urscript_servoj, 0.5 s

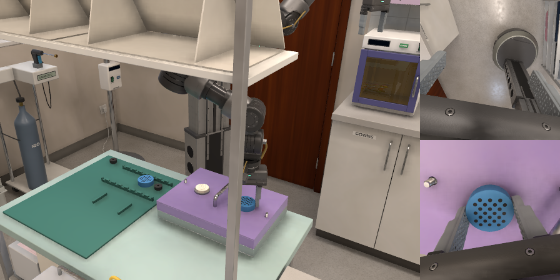R joints 84 33 -111 77 -65 0 -9, 570 -318 85, 1 -1 -100, -58 -81 0, 57. L joints -12 140 26 114 -72 46 140, 396 413 511, 0 0 -100, 0 -100 0, 110. Torso joints 930. Base. Camera 1315 -957 760, -75 50 -43, 55 83 1
servoj([1.4617, 0.5797, -1.9402, 1.3444, -1.1324, -0.0053, -0.1646]) # right
rq_move(123) # right
servoj([-0.2036, 2.4375, 0.4610, 1.9955, -1.2537, 0.8063, 2.4350]) # left
rq_move(0) # left
set_torso([0.930])
set_base([0.000, 0.000, 0.0000])

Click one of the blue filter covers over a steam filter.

servoj([1.4590, 0.5810, -1.9379, 1.3436, -1.1320, -0.0003, -0.1662]) # right
rq_move(144) # right
servoj([-0.2059, 2.4414, 0.4615, 1.9903, -1.2541, 0.8092, 2.4326]) # left
set_torso([0.929])
